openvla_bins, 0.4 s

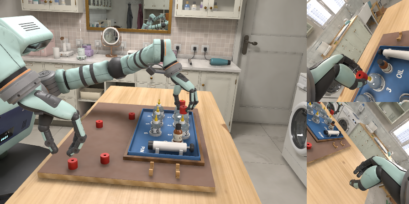R -164 83 465, -4 94 33, 100 1 8, 17, tips 12 25 104, 18 54 105, 3 54 105. L 101 19 848, -4 94 33, -89 -18 42, 18, tips 12 -22 104, 18 -53 105, 3 -52 105. Base. Camera 425, 4 -94 -33

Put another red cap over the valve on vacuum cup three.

128 128 128 128 128 128 53 128 128 128 128 128 128 128 128 128 128 131 129 126 127 130 10 128 128 128 128 128 128 128 128 128 128 128 128
